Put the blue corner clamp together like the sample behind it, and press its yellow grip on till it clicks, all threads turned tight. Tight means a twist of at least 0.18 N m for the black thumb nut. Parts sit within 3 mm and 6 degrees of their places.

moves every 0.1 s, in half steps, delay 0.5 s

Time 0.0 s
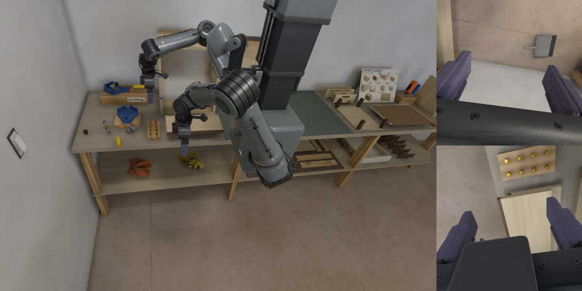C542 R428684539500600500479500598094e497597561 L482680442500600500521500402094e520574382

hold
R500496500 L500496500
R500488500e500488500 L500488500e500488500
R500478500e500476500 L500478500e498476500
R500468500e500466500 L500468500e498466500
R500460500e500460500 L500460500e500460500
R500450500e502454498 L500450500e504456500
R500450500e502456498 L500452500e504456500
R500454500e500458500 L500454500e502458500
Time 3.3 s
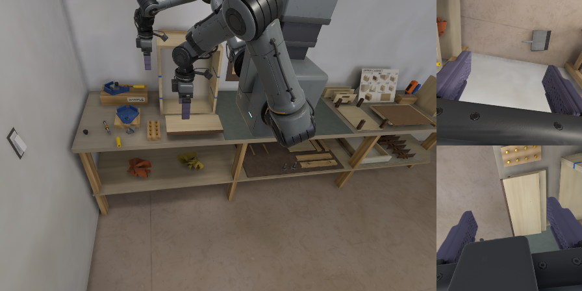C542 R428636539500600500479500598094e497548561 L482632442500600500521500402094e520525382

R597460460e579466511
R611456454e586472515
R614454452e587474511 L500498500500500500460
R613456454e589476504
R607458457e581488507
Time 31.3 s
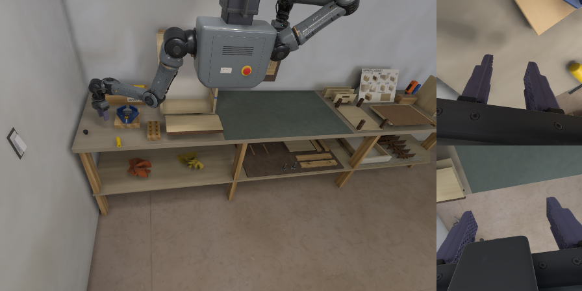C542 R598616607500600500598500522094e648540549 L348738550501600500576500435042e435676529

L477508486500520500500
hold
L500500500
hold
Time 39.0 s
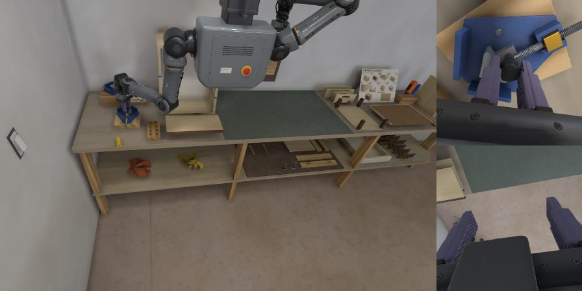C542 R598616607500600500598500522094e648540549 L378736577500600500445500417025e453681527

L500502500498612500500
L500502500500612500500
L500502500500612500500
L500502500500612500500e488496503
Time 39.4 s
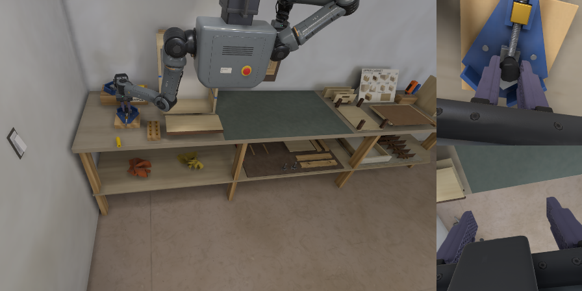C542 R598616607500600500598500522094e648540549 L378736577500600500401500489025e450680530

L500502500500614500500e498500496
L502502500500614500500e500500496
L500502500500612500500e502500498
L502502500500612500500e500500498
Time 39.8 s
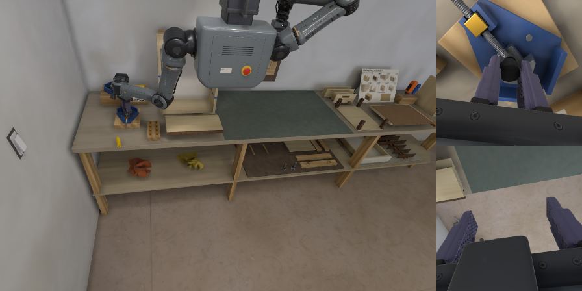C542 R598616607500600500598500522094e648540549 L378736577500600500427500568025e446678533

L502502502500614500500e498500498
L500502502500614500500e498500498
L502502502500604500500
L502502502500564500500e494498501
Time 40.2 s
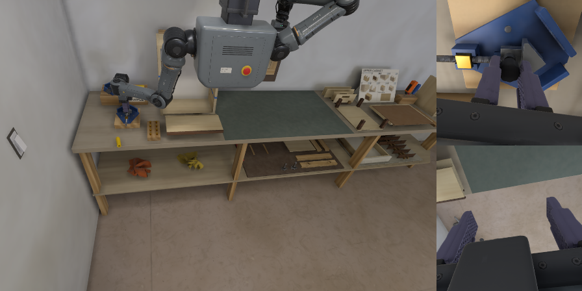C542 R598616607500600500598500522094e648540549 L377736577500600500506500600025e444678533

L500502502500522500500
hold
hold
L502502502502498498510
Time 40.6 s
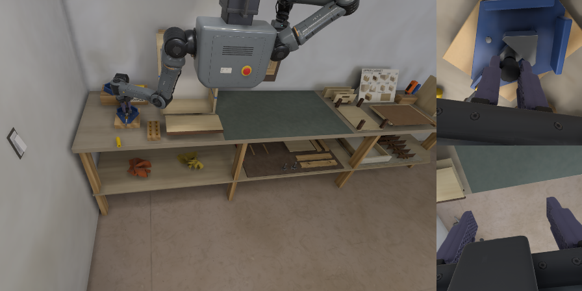C542 R598616607500600500598500522094e648540549 L377736577499600500573501568025e444678533

hold
L502502502500500500500
hold
hold
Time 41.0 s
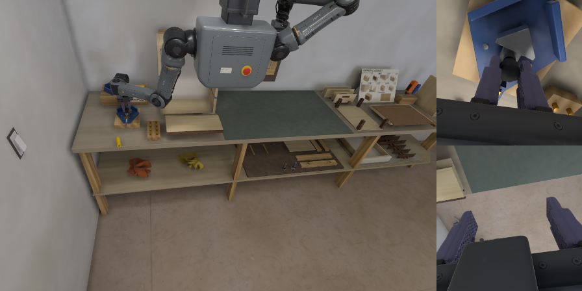C542 R598616607500600500598500522094e648540549 L377736577499600500590501544025e443678533

hold
L498500500500490500500
L500500500500450500500
L500500498500406500500
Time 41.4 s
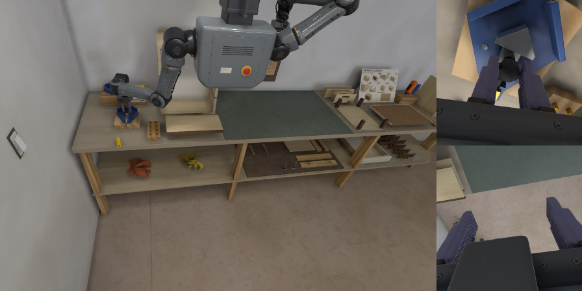C542 R598616607500600500598500522094e648540549 L378737578500600500590500544035e443678533

L500500498500386500500
L500500498500384500500
L500500500500384500500
L500500500500384500500
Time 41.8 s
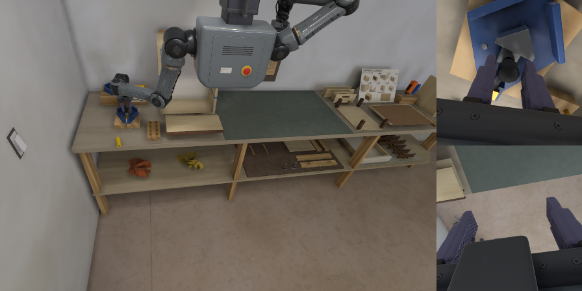C542 R598616607500600500598500522094e648540549 L378737578500600500586500552035e443678533

L500500500498384502500
L502500500498384500500
L500500500500384500500
L500500500500384500500
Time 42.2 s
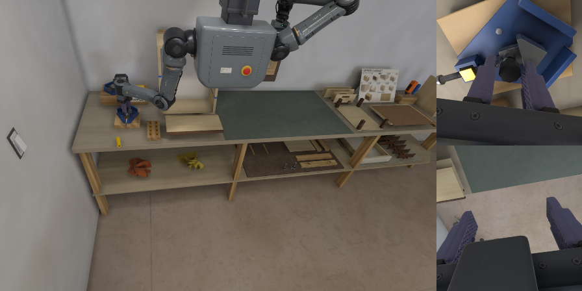C542 R598616607500600500598500522094e648540549 L378737577500600500528500596035e448679531

L500500498500384500500
L500500500500384502500
L500500500500384502500
L500500500500386500500
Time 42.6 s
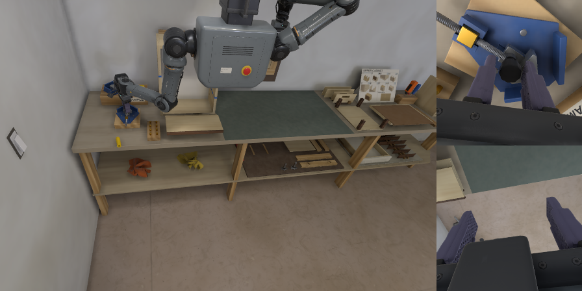C542 R598616607500600500598500522094e648540549 L378737577500600499442501581035e451680528

L498500500500386500500
L498500500500384500500
L500500500500384500500
L502500502500384500500
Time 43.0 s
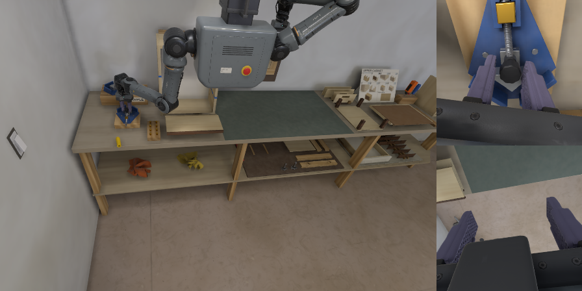C542 R598616607500600500598500522094e648540549 L378737577500600500400500494035e453681527

L500498500500384500500
L498500500500384500500
L500500500500384500500
L500500500500384500500e475492518
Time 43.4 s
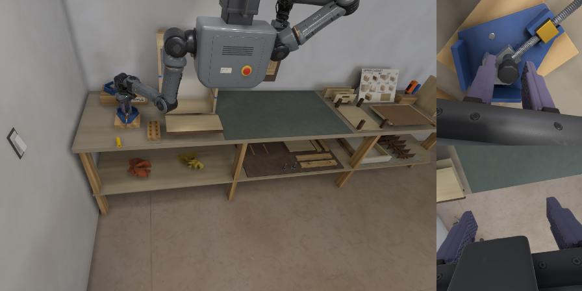C542 R598616607500600500598500522094e648540549 L378737577500600500442500418035e452680526

L500500498500384500500
L500500502500384500500
L500500500500384500500e489496509
L500500500500384500500e496500500
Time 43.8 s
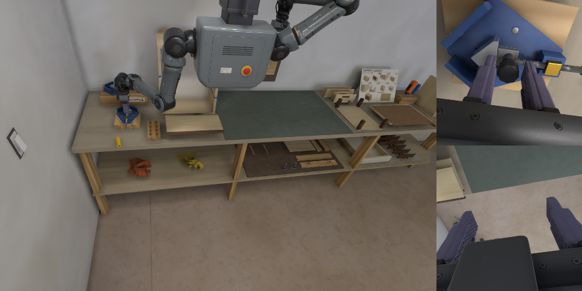C542 R598616607500600500598500522094e648540549 L378737577500600500517500401035e449680527

L502502496500384500500e498500498
L500500500500392500500e500500498
L498498500500434500500
L500500498500478500500
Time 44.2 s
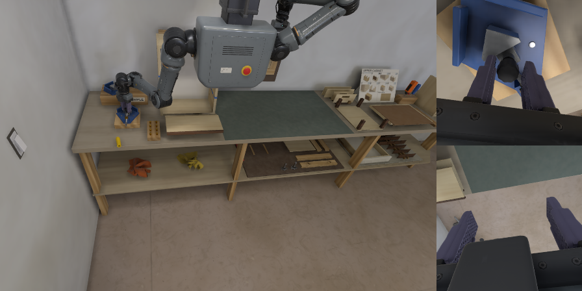C542 R598616607500600500598500522094e648540549 L378737577500600500588500452035e444678531

L500500500
hold
L500500500500500500488
hold
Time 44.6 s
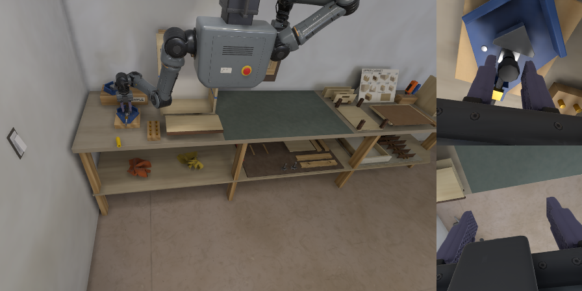C542 R598616607500600500598500522094e648540549 L378737577500600500591500541035e444678531

hold
hold
L500500500500508500500
L500500500500550500500
L500500500500594500500
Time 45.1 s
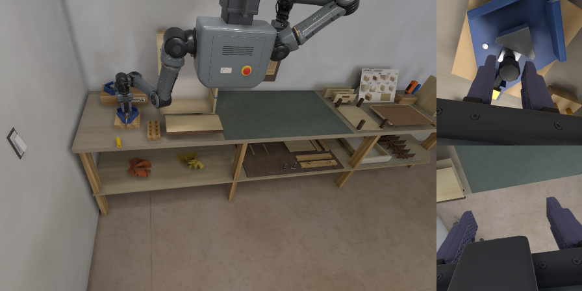C542 R598616607500600500598500522094e648540549 L378737577500600500589500545035e443678531

L502500500500614500500
L502500502500616500500
L500500502500616498500
L502500502500616498500
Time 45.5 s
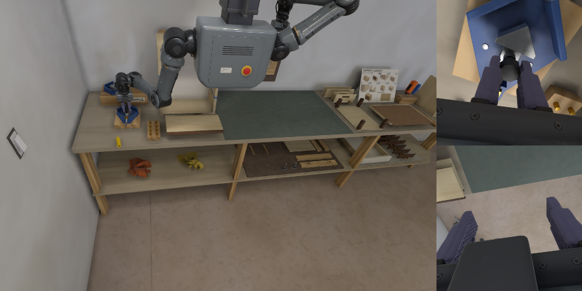C542 R598616607500600500598500522094e648540549 L378737577500600500590500543025e444678531

L502500500500616500500
L502502500500616500500
L502502500500616498500
L502500500500616498500
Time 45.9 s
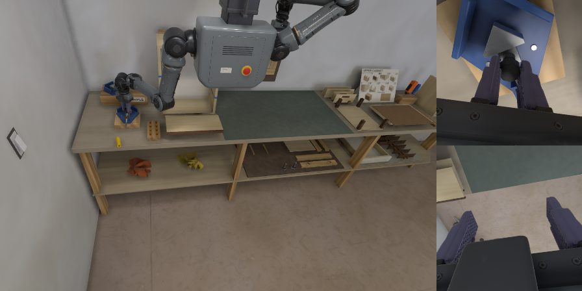C542 R598616607500600500598500522094e648540549 L378737577499600500589501455025e448679528

L502500500500616498500
L502502500500616500500
L502502500500616500500
L502502500500616500500
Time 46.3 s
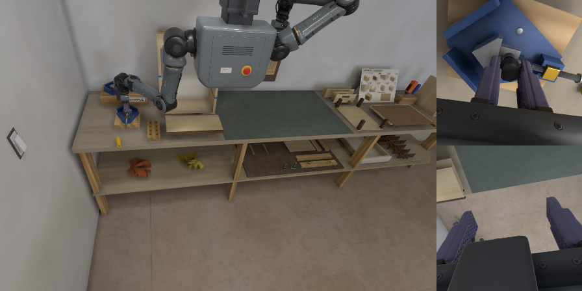C542 R598616607500600500598500522094e648540549 L377737577499600500520500402025e451680526

L502502500500616498500
L500502500500616500500
L500500500500616500500
L500500500500616500500
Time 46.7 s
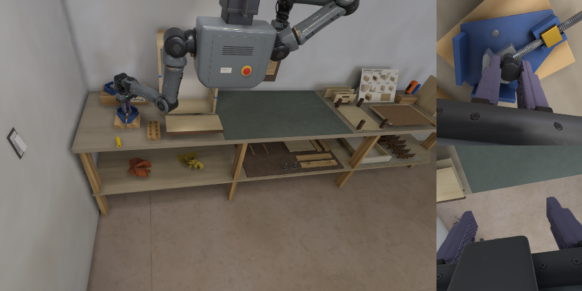C542 R598616607500600500598500522094e648540549 L378737577500600500436500423025e453680526

L500500500500616500500
L500500500500616500500
L500500500500616500500
L500500500500616500500
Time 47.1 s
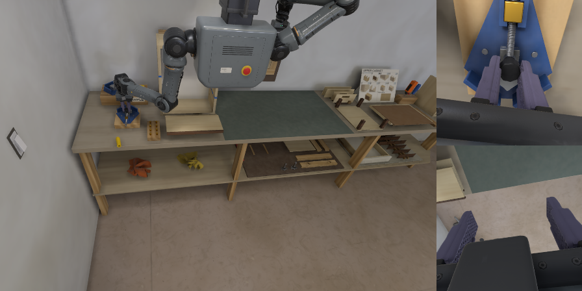C542 R598616607500600500598500522094e648540549 L378737577500600500400500502025e452680528

L500500500500616500500
L500500500500616500500e481494512
L500500502500616500500e490498505
L500500502500616500500e498500500
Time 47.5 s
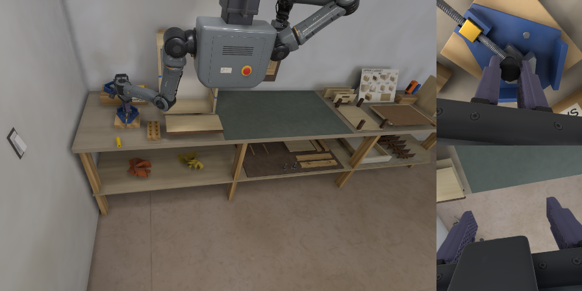C542 R598616607500600500598500522094e648540549 L378737577500600500431500572025e449679530

L500500500500616500500e500500500
L500500500500608500500e494498503
L500500500500568500500
hold
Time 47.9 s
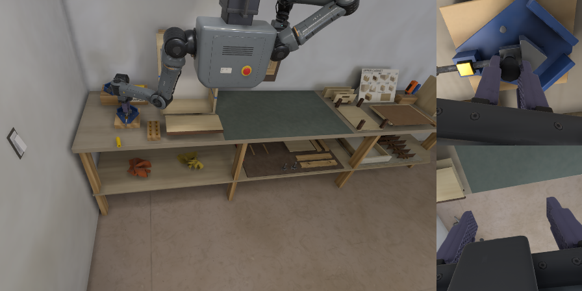C542 R598616607500600500598500522094e648540549 L378737577500600500514500599025e445678532

hold
L500500500500500498510
hold
hold
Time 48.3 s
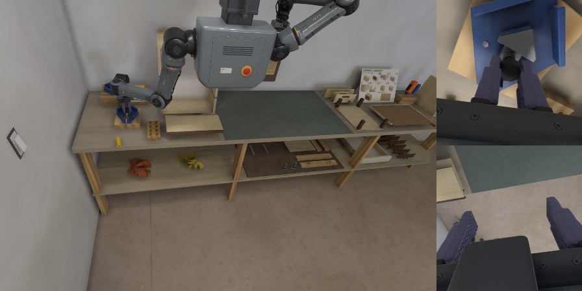C542 R598616607500600500598500522094e648540549 L378737577499600500587501549025e444678532

hold
hold
hold
L500500502500492500500
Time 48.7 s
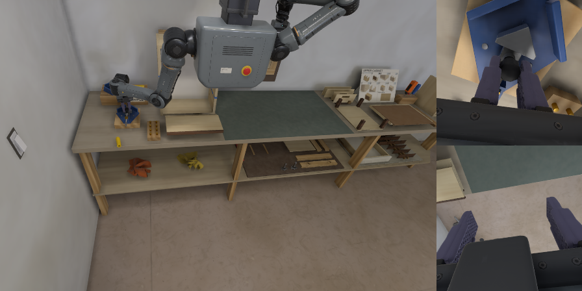C542 R598616607500600500598500522094e648540549 L378737577500600500589500545025e443678533

L500500502500450500500
L500500500500406500500
L502502498500388500500
L500500498500384502500
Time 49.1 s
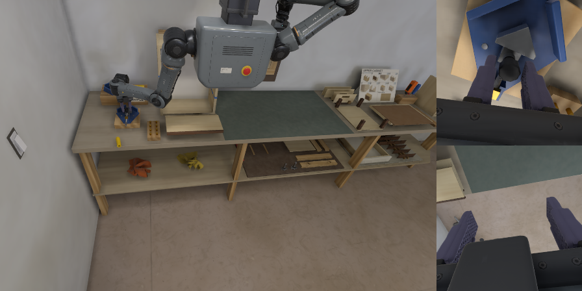C542 R598616607500600500598500522094e648540549 L378737577500600500589500545035e443678533

L500500500500384502500
L500500500500384500500
L500500500500384500500
L500500500500384500500
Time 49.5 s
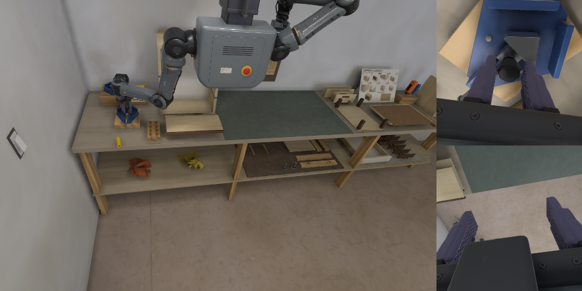C542 R598616607500600500598500522094e648540549 L378737577500600500558500581035e445678532

L500500500500384500500
L500500500500384500500
L500500500500384500500
L500500500500384500500
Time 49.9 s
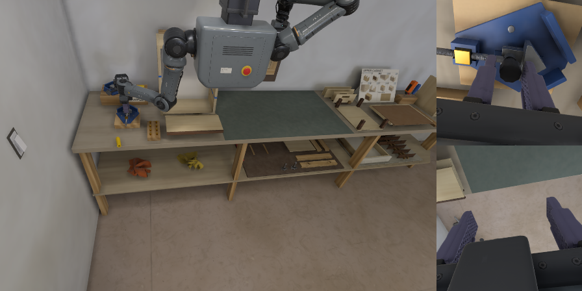C542 R598616607500600500598500522094e648540549 L378737577500600500472500596035e450680529

L500500500498384500500
L498500498498384500500
L498500500500384500500
L500500500500384500500
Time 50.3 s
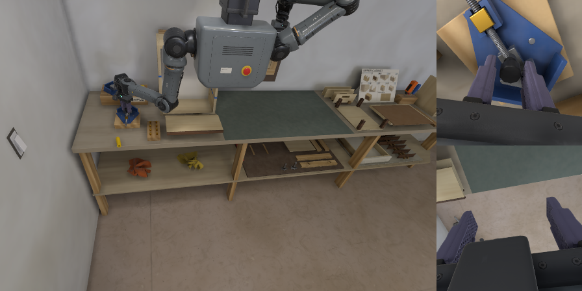C542 R598616607500600500598500522094e648540549 L378737577500600500408500538035e452681527

L500500500500384500500
L500500500500384500500
L500500500500384500500
L500500500500384500500
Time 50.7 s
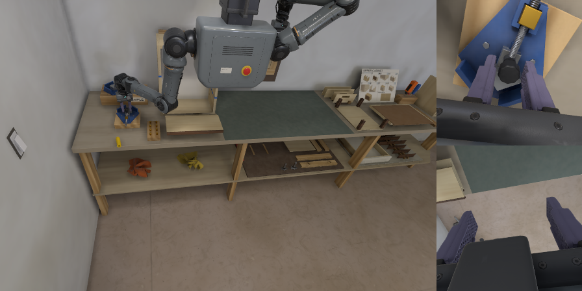C542 R598616607500600500598500522094e648540549 L378737577500600500408500462035e452681526

L500500500500384500500e477494514
L500500500500386500500
L498498500500386500500
L500500498498384500500
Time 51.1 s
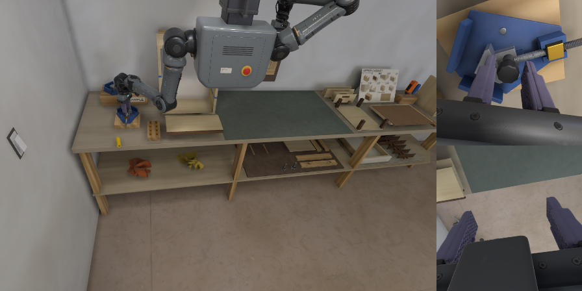C542 R598616607500600500598500522094e648540549 L378737577500600500473500404035e451680527

L500500500500384500500e487494509
L500500502500384500500e498498502
L502502498500384500500e502500498
L500500498500392500500e500500498
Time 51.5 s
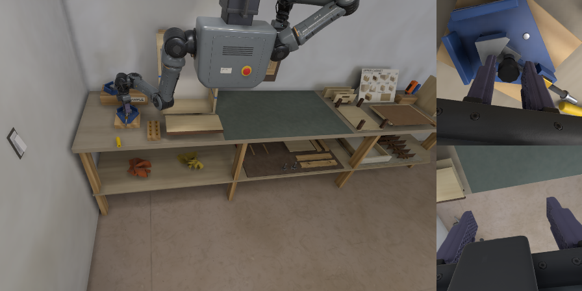C542 R598616607500600500598500522094e648540549 L378737577500600501566501425035e447679530

L500500500500434500500
L500500500500478500500
hold
hold
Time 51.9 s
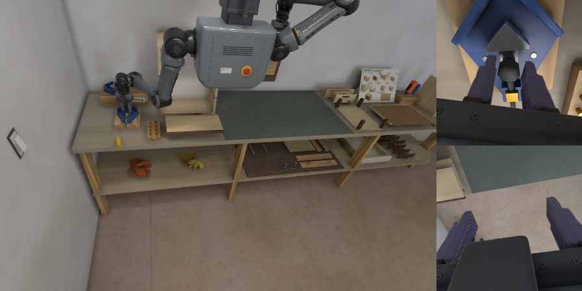C542 R598616607500600500598500522094e648540549 L378737577500600500600500494035e444678532

L500500500500500500488
hold
hold
hold
